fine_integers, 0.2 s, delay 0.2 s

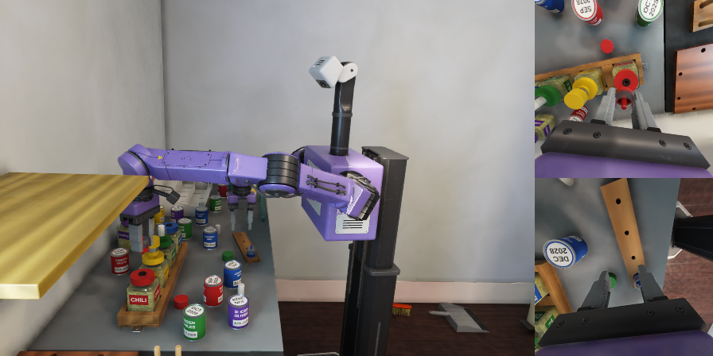R 370 -57 101, 0 -1 -100, -100 -3 0, 49. L 648 292 202, 0 -1 -100, 47 88 -1, 31. Base. Camera 476 1222 627, -15 -95 -26, -99 14 4
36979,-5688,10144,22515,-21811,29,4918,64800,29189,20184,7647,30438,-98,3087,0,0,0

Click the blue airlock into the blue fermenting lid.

34010,-557,9096,23641,-20602,7,4918,65156,29683,17343,7453,30433,-5,2099,-5,0,0
